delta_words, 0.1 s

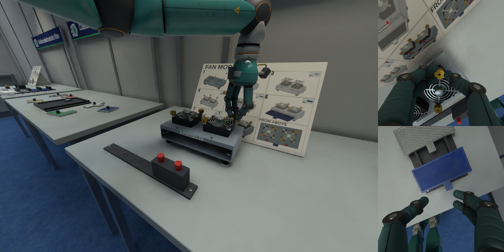R 423 56 -49, 20 96 17, 60 1 -80, 47, tips 0 -33 145, 12 31 146, -12 31 146. L 146 131 368, 0 100 1, 22 1 -98, 9, tips 0 13 145, 12 -14 147, -12 -13 146. Base. Head 32 25. Camera 251, 0 42 91, 100 0 0

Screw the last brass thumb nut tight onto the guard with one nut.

R right 0 tipaway 0 open 1t500500500i500500500m500500500 L left 1 down 1 cw 28 close 9t500490496i500509497m500507498 E500500
